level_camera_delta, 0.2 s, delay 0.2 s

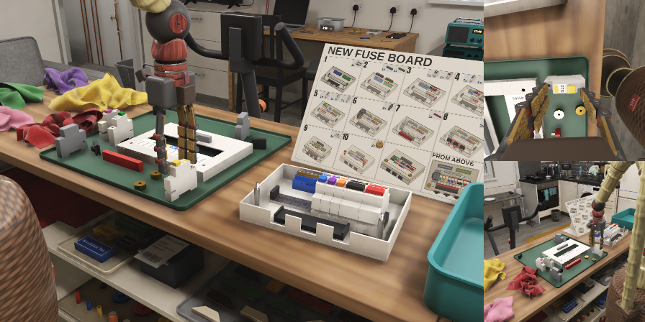R -139 400 884, -1 100 -1, -57 -2 -82, 61. Base. Camera 480, 0 42 91, 100 0 0

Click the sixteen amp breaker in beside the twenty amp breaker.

R499503499501500500469 B500500500
